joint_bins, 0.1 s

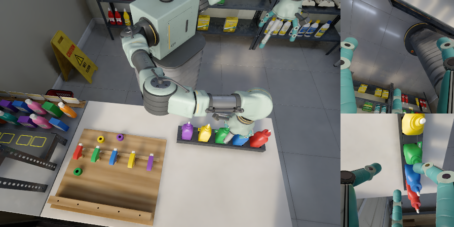R joints 105 30 -107 80 -106 100 105, 579 -190 229, 1 1 -100, -1 100 1, 65, tips 0 -41 147, 35 20 147, -35 20 147. L joints 127 39 -98 98 -104 125 -74, 451 201 415, 0 0 -100, 0 -100 0, 142, tips 0 82 147, 71 -41 147, -71 -41 147. Torso joints 455. Base. Camera 581 -548 879, -34 34 -88, 72 69 -1

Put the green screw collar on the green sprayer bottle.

131 143 125 139 126 128 119 117 128 128 128 128 128 128 128 128 128 128 128 128 128 128 128 128 255 128 128 128 128 128 128 128 128 128 128 128 128 128
